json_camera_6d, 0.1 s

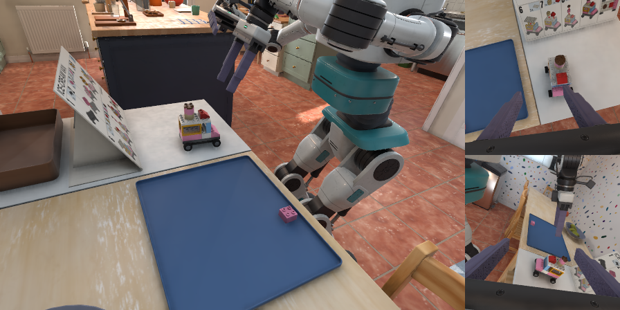R -1 -426 967, 15 80 -59, -85 -20 -49, 128. L -17 -211 765, -47 80 38, -33 -56 76, 80. Camera 1233, 5 -82 -57
{"right": {"position": [-0.001, -0.426, 0.967], "rotation": [0.509, -0.571, -0.645, -0.848, -0.202, -0.490], "gripper": 0.128}, "left": {"position": [-0.017, -0.211, 0.765], "rotation": [-0.820, -0.234, -0.523, -0.328, -0.557, 0.763], "gripper": 0.080}}

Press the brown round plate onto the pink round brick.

{"right": {"position": [-0.002, -0.426, 0.968], "rotation": [0.509, -0.570, -0.645, -0.848, -0.202, -0.491], "gripper": 0.128}, "left": {"position": [-0.008, -0.212, 0.763], "rotation": [-0.823, -0.226, -0.521, -0.333, -0.550, 0.766], "gripper": 0.090}}
